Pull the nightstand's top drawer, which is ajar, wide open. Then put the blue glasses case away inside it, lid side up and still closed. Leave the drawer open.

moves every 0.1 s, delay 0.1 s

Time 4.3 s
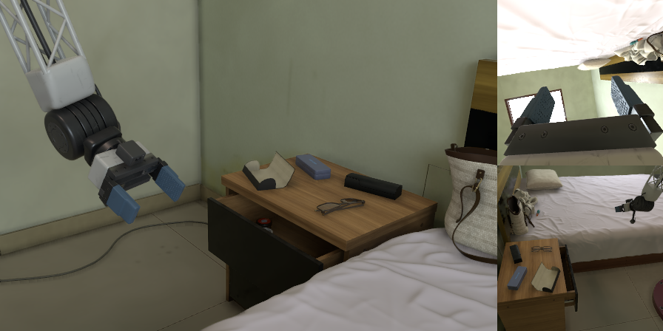C520 R468581434572550452555500583094e374410454

hold
R501502504501500500500
R503504510502500501500
R505508521504501503500
R508512533507502504500
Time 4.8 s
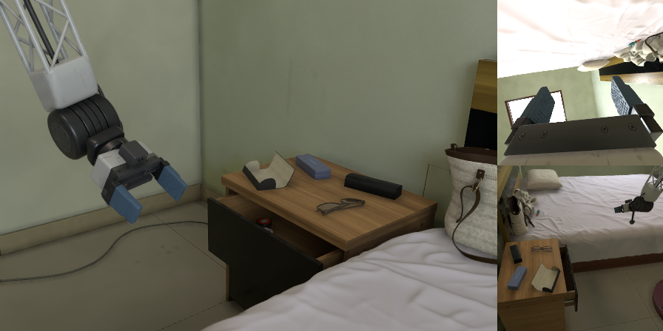C520 R469582437571552453556499583094e374411455

R511516543510502505500
R512519548511502506500
R513519551511502506500
R514519552511502506500
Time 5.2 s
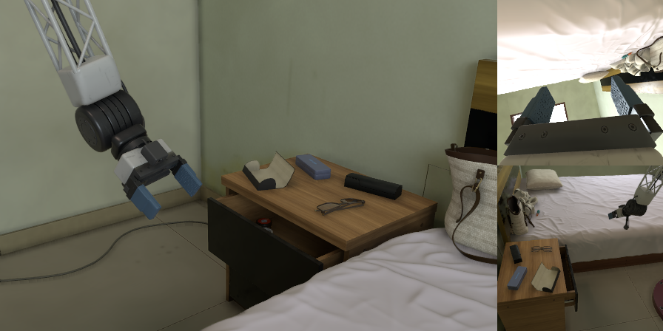C520 R474590459565565460559491580094e382413466

R513520551512502506500
R513520551512502506500
R513520551511502506500
R513520551511502506500
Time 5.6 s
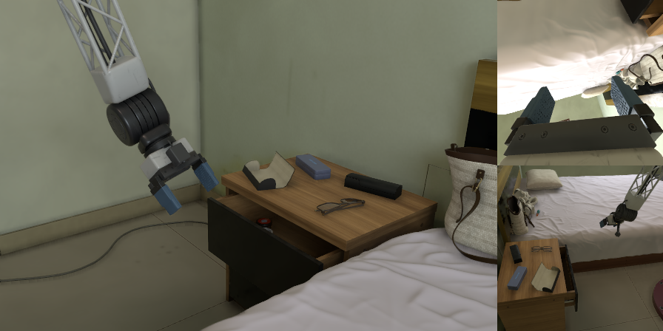C520 R479597478558575468563484576094e388416474

R513520551512502506500
R513520552512502506500
R513519552512502506500
R513519551511502506500
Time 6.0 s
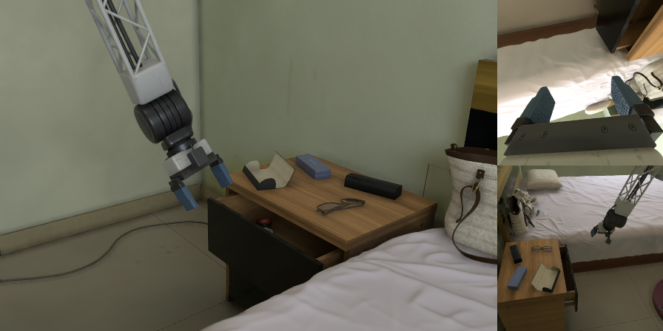C520 R485606500550584479567478571094e397421485

R513519551511502506500
R513520551512502506500
R512520548511502506500
R512519543510502505500
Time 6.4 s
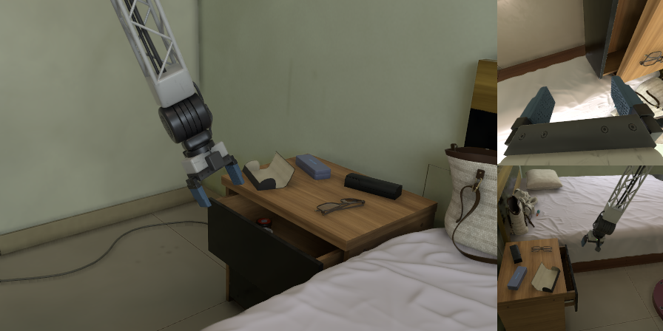C520 R491615524541591493572472564094e409429499

R512520538509501505500
R513524534508501504500
R511523523505501503500
R508518511
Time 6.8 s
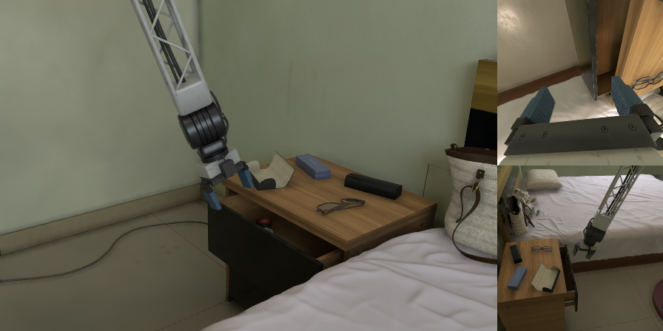C520 R495624538536593502575470559094e417434506

R505511504501500500500
hold
hold
hold
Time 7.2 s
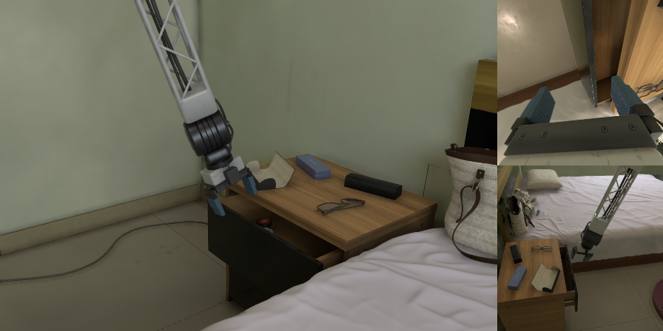C520 R497628539535594503575470559094e420439508

hold
R501501500
R503505500
R506512500
R510523500
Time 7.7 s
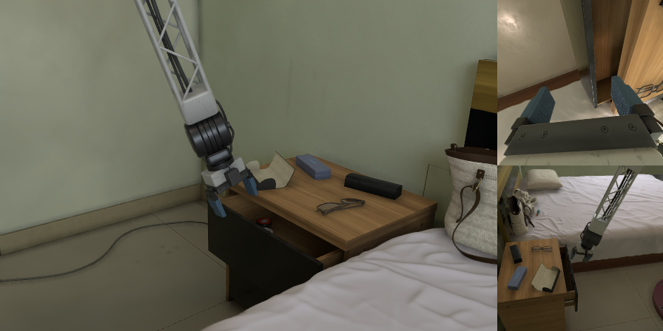C520 R498629539535593503575470559094e420440508

R513532499
R515535500
R514535501
R512533501
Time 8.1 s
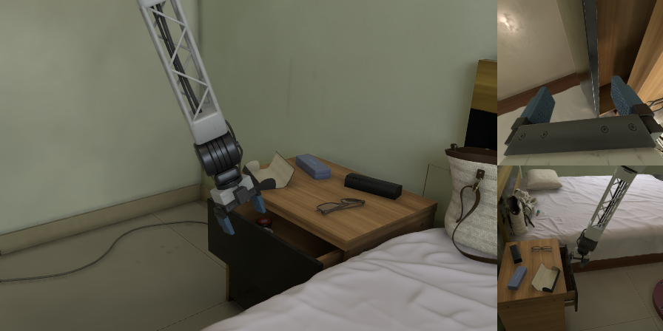C520 R503642539535594503575470559094e426452509

R510529501
R505523499
R499516496
R493509492
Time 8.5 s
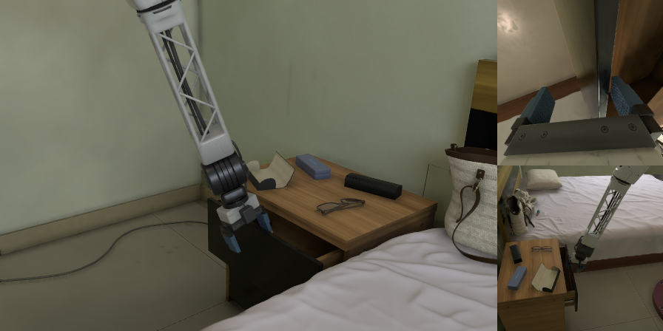C520 R506654539535594503575470559094e430464509

R486504488
R477501482
R469501476499500501500
R466501473499500502500
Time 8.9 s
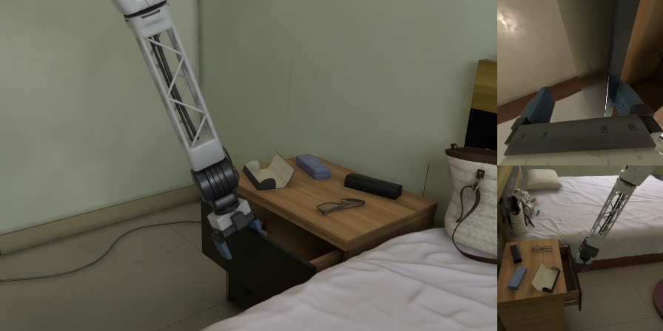C520 R499655533535593503575470559094e424466505

R466501473499500502500
R466501472
R465501472499500502500
R467501473
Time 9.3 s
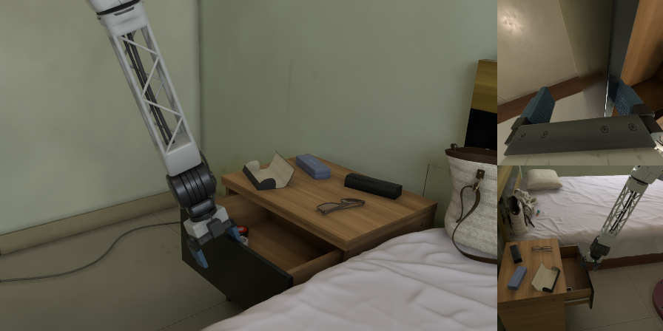C520 R485655522534594503575471559094e413464497

R470501476
R477501481499500501500
R484501487
R492501494
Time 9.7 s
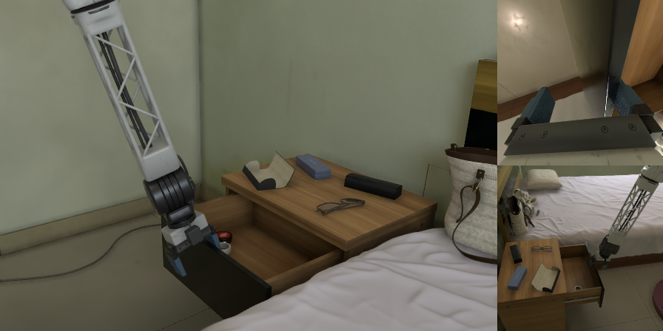C520 R474655513532595502576473560094e403463490

hold
hold
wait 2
Re498501500
Re494503498
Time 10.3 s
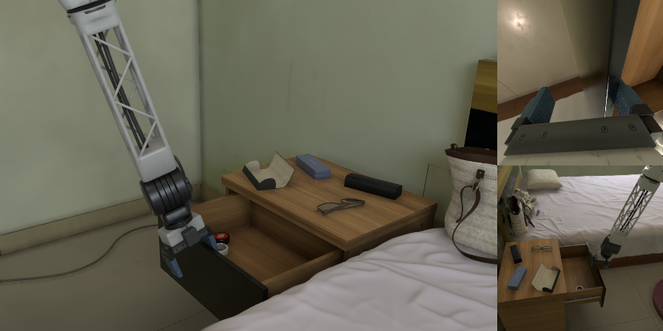C520 R473655513532595502576473559094e403463489

Re492504497
R499500499e491504497
Re491504497
Re490505496
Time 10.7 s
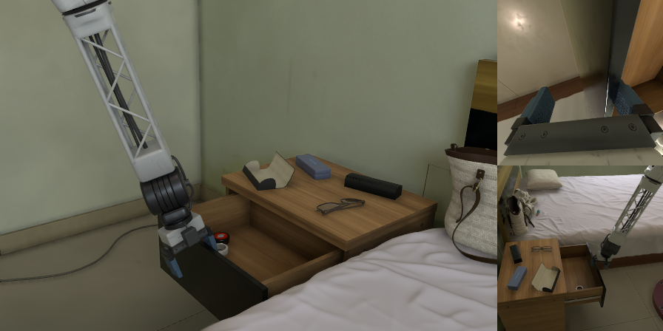C520 R473655513532595502576473559094e400464488

R500500500e489506496
Re488506495
Re488506495
R500500500500500500486e488506495
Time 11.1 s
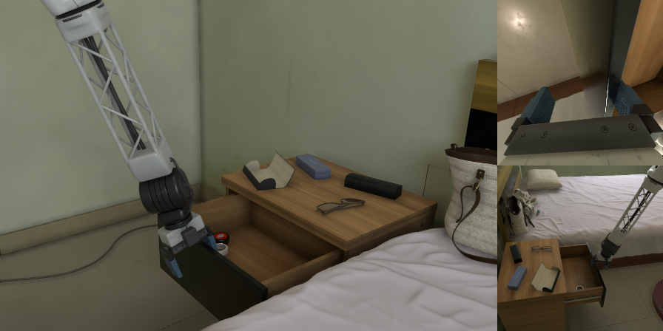C520 R473655513532595502576473559094e396466486

R501497502e494501499
R504492505e503492504
R504483507e509481507
R500476506500501501500
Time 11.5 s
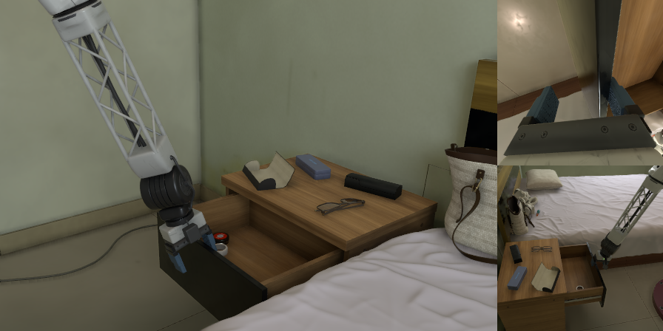C520 R474652514532595501576473560080e394464487

R503473510501501502500
R510474515502501503500
R515477518502501503500
R517479519502502503500e533472518
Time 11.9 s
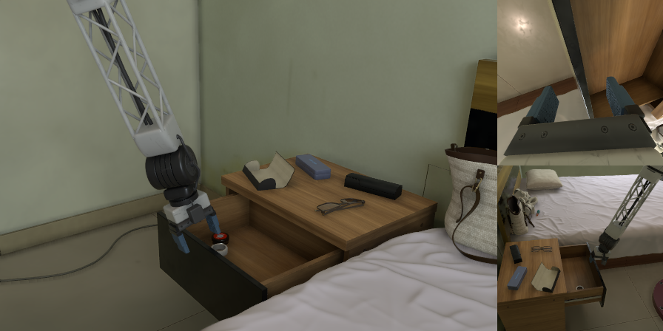C520 R477641520529596503578475558080e403451492

R517480519503502504500e533474518
R516481519503501504500e533474518
R515482517502501503500e531476517
R514484516502501503500e530478517
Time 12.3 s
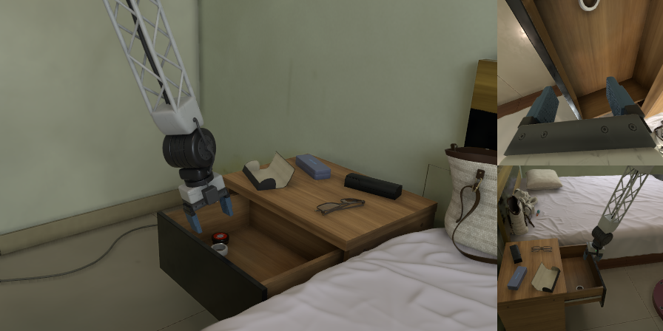C520 R483633527525597506580476555080e413442498

R514484515502501503500e528479515
R513484515502501503500e523482513
R514483516502502503500e512486509
R515483518503502503500e503490504
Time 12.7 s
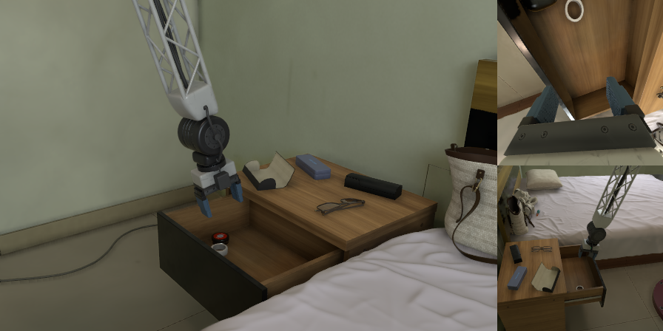C520 R489626533521597508582478553080e424434504

R515482518503501503500
R519479522503502504500
R526474529504502505500
R531474534505502506500
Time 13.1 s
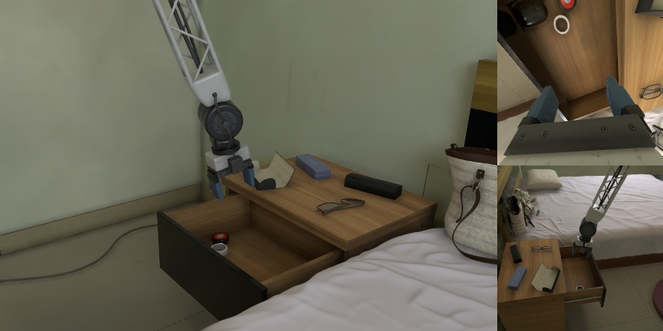C520 R497618542516598512584480550080e424430506

R532478537505503506500
R533483539505503506500
R535487540505503506500
R536493540505503507500
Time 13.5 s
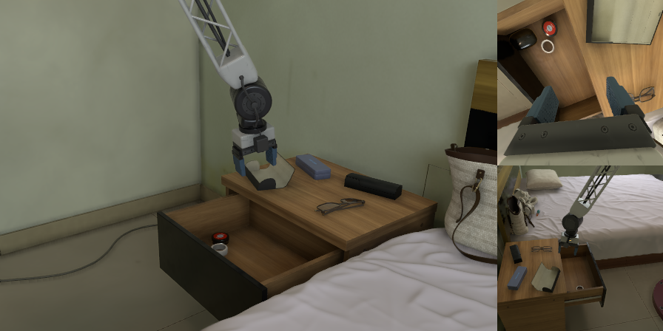C520 R511609558508598518588484545080e426431508

R536498541505503506500
R536502541504502506500
R537504540504502505500
R536505540505503505500
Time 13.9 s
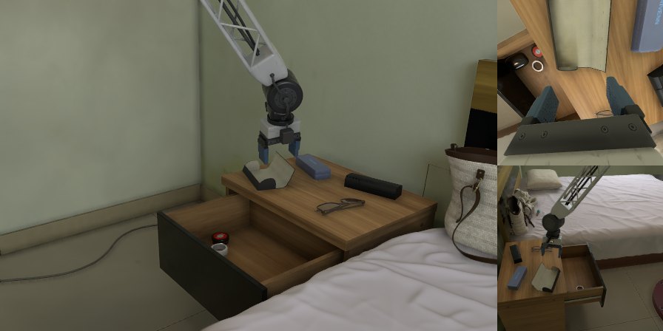C520 R526609575499597524591490541080e432442514

R536506541505503505500
R536506541505503505500
R536506541505503506500
R535505539505502505500
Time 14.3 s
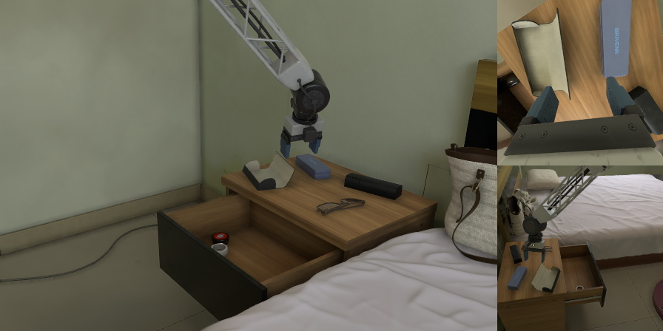C520 R542611593493595531593495537080e439459521

R532505536504502505500
R526504528503502504500
R518503519503502502500
R510502510
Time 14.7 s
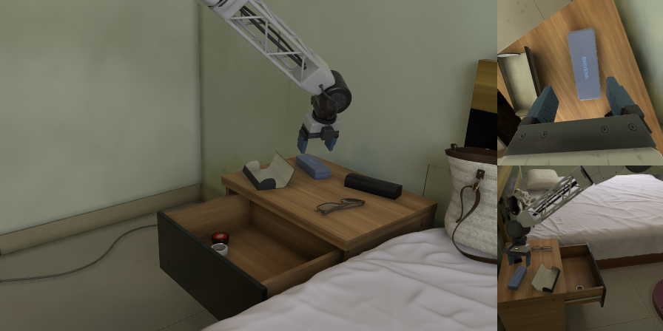C520 R554612606487593535594500534080e445479526

hold
hold
R500500500
R500500500
R499504501
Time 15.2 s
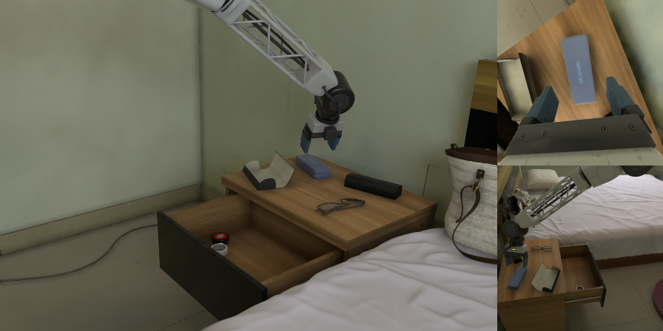C520 R556613608487592537594500533080e446482527

R498509502
R497518505
R496527509
R495531511
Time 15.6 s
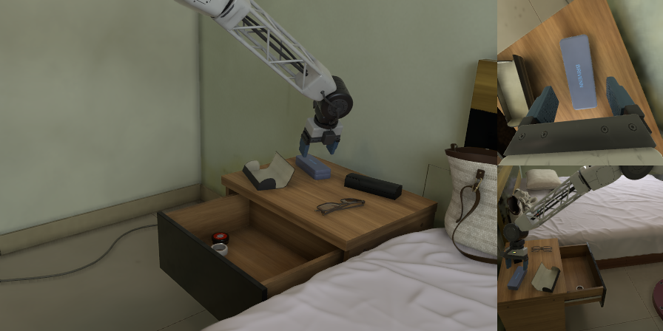C520 R555618610487592537594500533080e446485527

R495528511
R496522509
R497516507
R499510503
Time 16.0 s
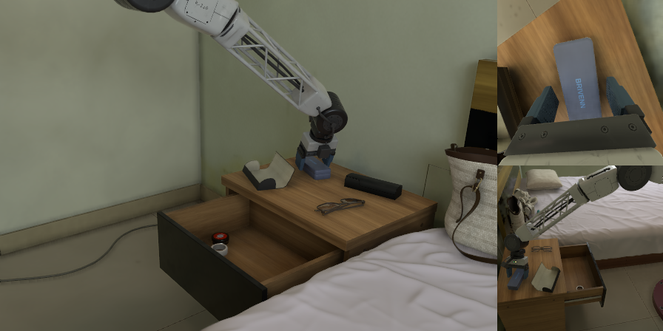C520 R553629614487592537594500533080e446495531

R500504501
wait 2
R500500500500500500460
R500500500500500500460
R500500500500500500460
hold
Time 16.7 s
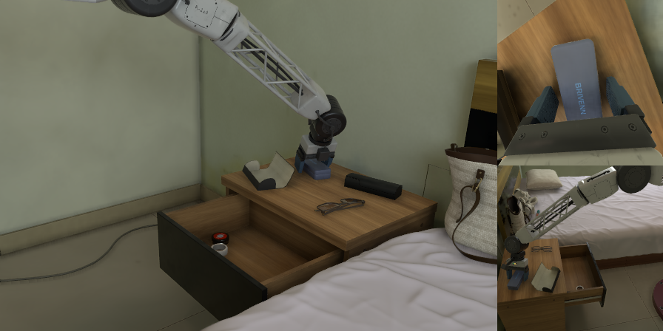C520 R553631615487592537594500533080e446498531

hold
R500500500500500500460
R500500500500500500460
R500500500500500500490
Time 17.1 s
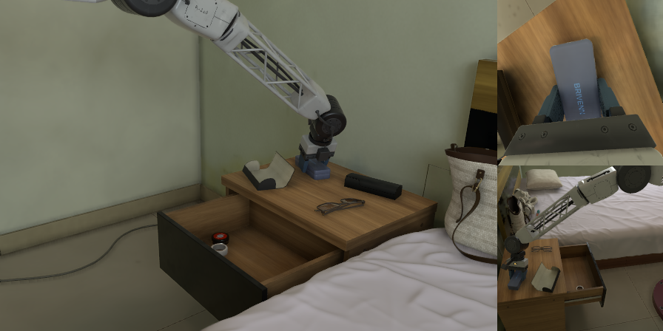C520 R553631615487592537594500533054e446498531

R500500500500500500490
R500496500500500500490
R500491500
R500479500
R500468500
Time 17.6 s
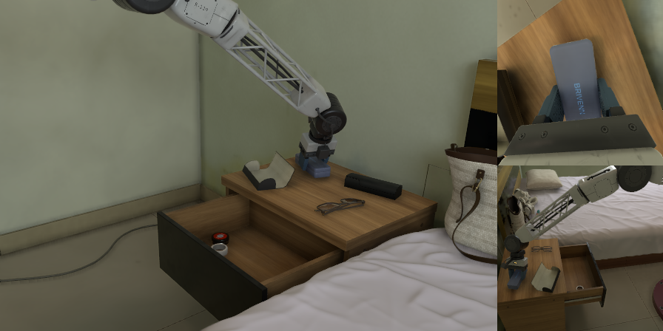C520 R553628615487592537594500533054e446496531

R497462495
R491465486
R485474476
R481485469
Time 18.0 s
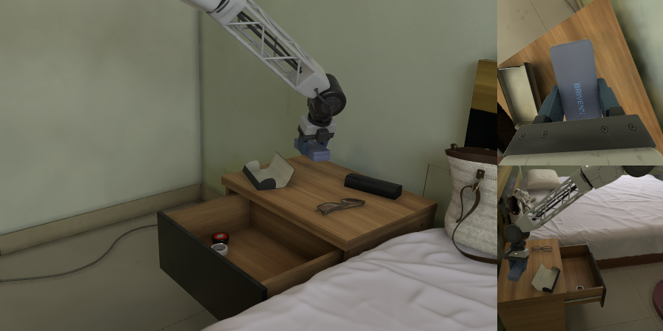C520 R550614611488592537594499533054e444482529

R476496462
R474498458
R472500456
R471500456
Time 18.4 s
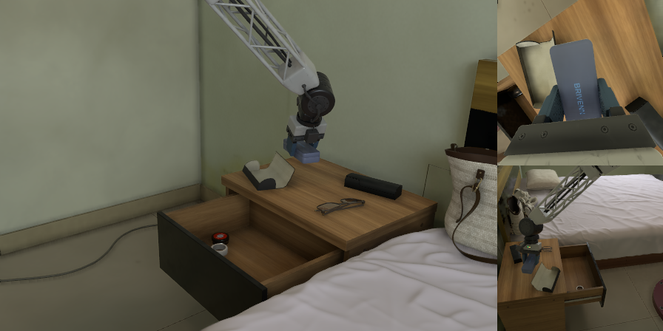C520 R540612594488592537594499533054e441465522

R472500456
R473499455e495470479
R472500455e496472479
R471500456
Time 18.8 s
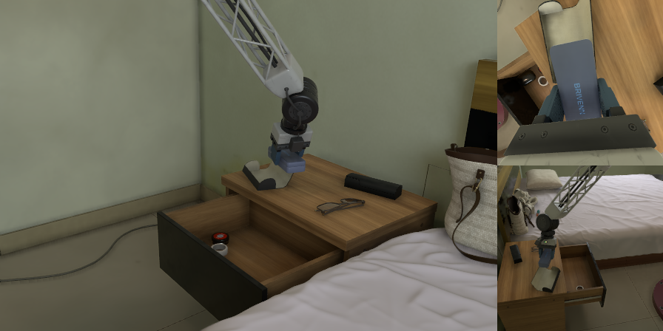C520 R528612575488592537594499533054e438452513

R472500455
R473499455
R472501456
R472502456
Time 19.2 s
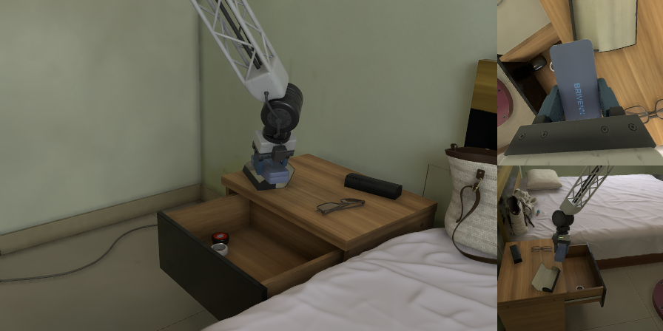C520 R516611556488592537594499533054e435442503

R474510460
R478522464
R483536474
R491544486
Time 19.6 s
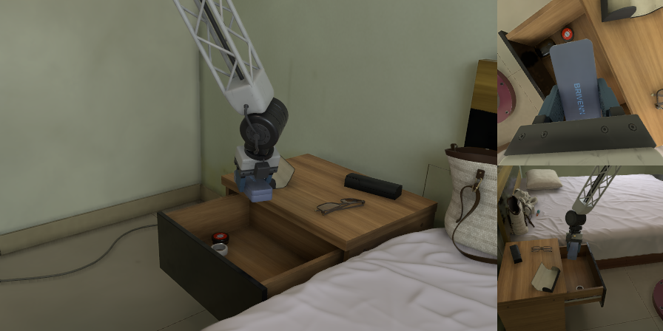C520 R505618540487592537594500533054e434438495

R497547494
R499545498
R500536500
R500524501
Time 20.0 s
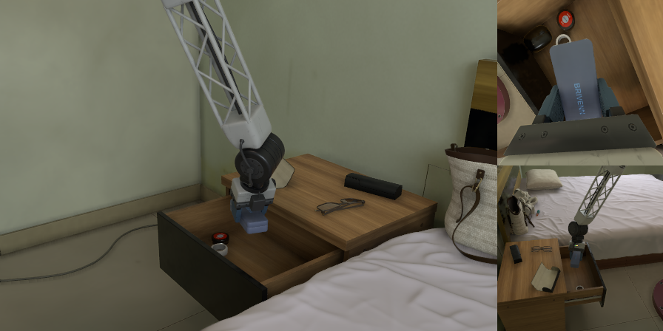C520 R503637538487592537594500533054e439452495

R501511501
R500504500
hold
hold
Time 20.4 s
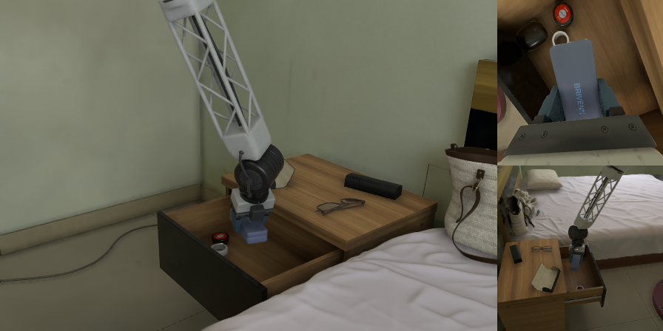C520 R504642538487592537594500533054e441458496

R500500500
R500506500
R500514500
R500527500
R500538500e513532504
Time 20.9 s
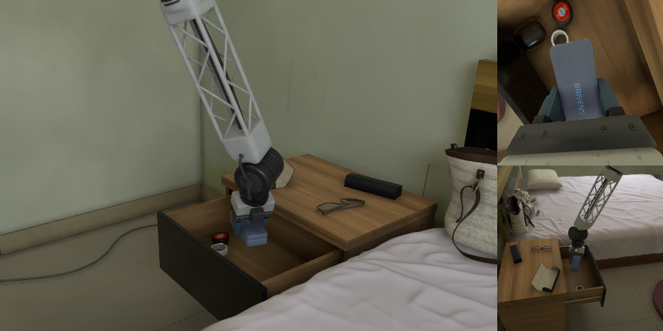C520 R504645538487592537594500533054e442460496

R499546500
R500547500
R500540500
R500531500
